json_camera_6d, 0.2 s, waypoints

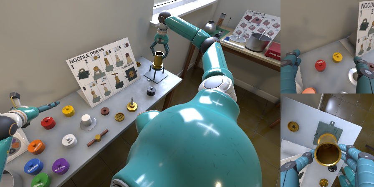R 128 -264 951, -4 68 73, 93 29 -22, 51, tips 0 -34 145, 12 35 147, -12 34 147. L -440 57 595, -26 -16 95, 96 -18 23, 126, tips 0 75 145, 12 -74 147, -12 -74 147. Base. Camera 691, 5 -68 -73
{"right": {"position": [0.128, -0.264, 0.951], "rotation": [0.359, -0.675, 0.644, 0.933, 0.287, -0.219], "gripper": 0.051, "thumb": [0.000, -0.034, 0.145], "index": [0.012, 0.035, 0.147], "middle": [-0.012, 0.034, 0.147]}, "left": {"position": [-0.440, 0.057, 0.595], "rotation": [-0.132, -0.971, -0.201, 0.957, -0.178, 0.231], "gripper": 0.126, "thumb": [0.000, 0.075, 0.145], "index": [0.012, -0.074, 0.147], "middle": [-0.012, -0.074, 0.147]}, "base": [0.000, 0.000, 0.000]}

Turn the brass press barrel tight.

{"right": {"position": [0.128, -0.265, 0.951], "rotation": [0.034, -0.736, 0.676, 0.999, 0.046, 0.000], "gripper": 0.061, "thumb": [0.000, -0.039, 0.145], "index": [0.012, 0.040, 0.147], "middle": [-0.012, 0.039, 0.147]}, "left": {"position": [-0.441, 0.057, 0.596], "rotation": [-0.130, -0.971, -0.202, 0.956, -0.177, 0.236], "gripper": 0.126, "thumb": [0.000, 0.075, 0.145], "index": [0.012, -0.074, 0.147], "middle": [-0.012, -0.074, 0.147]}, "base": [0.000, 0.000, 0.001]}
